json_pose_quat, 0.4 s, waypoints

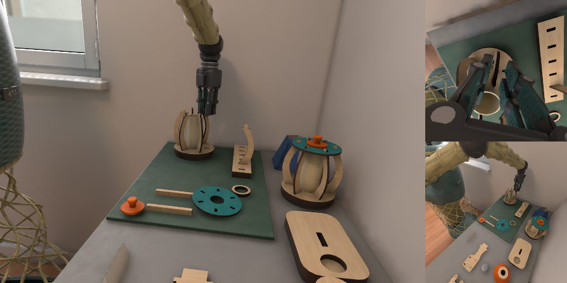R 707 283 172, 0 0 -100, 72 -69 0, 22. Camera 624 -708 389, 11 94 -32, 99 -9 7
{"arm": {"position": [0.707, 0.283, 0.172], "rotation": [0.001, 0.920, 0.392, 0.000], "gripper": 0.022}}

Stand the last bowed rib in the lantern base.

{"arm": {"position": [0.723, 0.260, 0.213], "rotation": [0.001, 0.941, 0.338, 0.001]}}
